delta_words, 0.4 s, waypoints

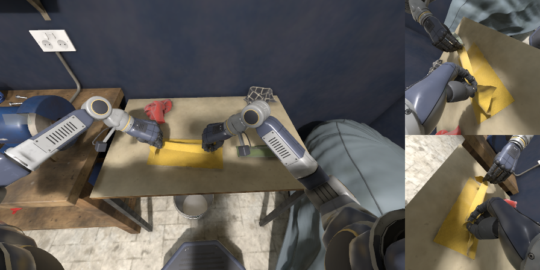R 38 518 364, 1 99 14, -100 -1 10, 0, tips 18 47 123, 21 61 125, 3 49 126, -12 48 121, -28 50 110. L -189 516 382, 5 97 23, -99 3 10, 0, tips 17 -53 122, 22 -64 126, 5 -43 124, -13 -49 121, -28 -50 109. Base. Head -3 50. Camera 1403, 0 77 64, 100 0 0

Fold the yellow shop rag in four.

R right 14 up 35 away 60 ccw 2t499512494i500490497m501493496r500500500l500500500 L right 16 up 36 away 55 tipnear 3 ccw 2 open 1t500487494i499512496m500503498r500500500l500500500 B500500500
